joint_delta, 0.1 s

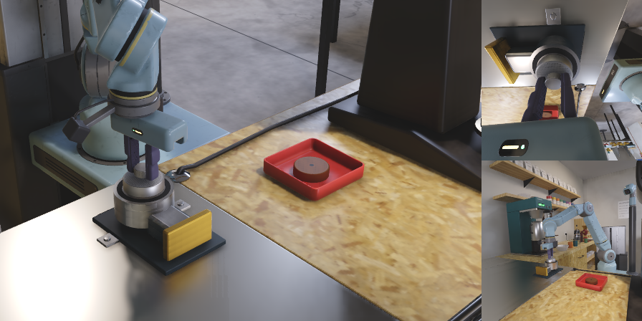R joints 45 21 16 96 -28 76 -148, 466 -263 1018, -1 0 -100, -99 -17 1, 23. Torso joints 440. Camera 1244 -851 1597, -60 62 -51, 70 71 3

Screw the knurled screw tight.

R461494453505521495726490
